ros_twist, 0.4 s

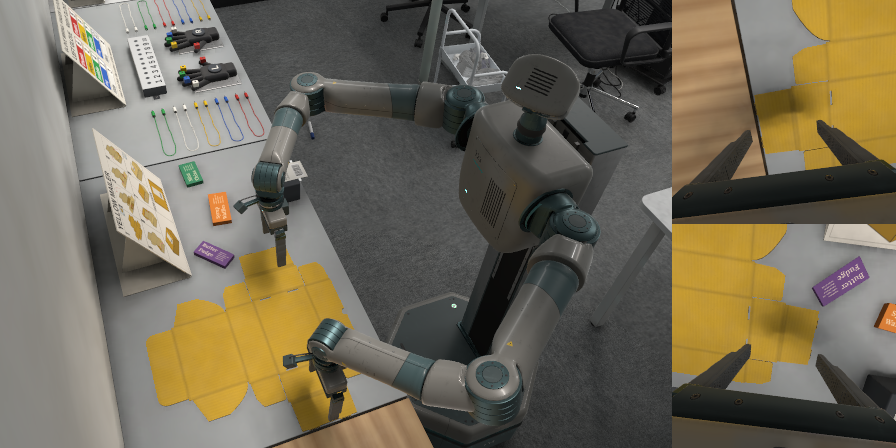R 627 -210 99, -1 3 -100, 0 -100 -3, 120. L 647 234 67, 0 -5 -100, 1 -100 5, 119. Base. Camera 916 844 1427, -27 -60 -75, -93 37 4

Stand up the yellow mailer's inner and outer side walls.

right_twist: {linear: {x: 0.023, y: -0.020, z: -0.050}, angular: {x: 0.02, y: 0.00, z: 0.00}}
right_gripper: {position: 0.120}
left_twist: {linear: {x: 0.000, y: 0.000, z: -0.009}, angular: {x: 0.00, y: 0.00, z: 0.00}}
left_gripper: {position: 0.119}
cmd_vel: {linear: {x: 0.000, y: 0.000}, angular: {z: 0.000}}
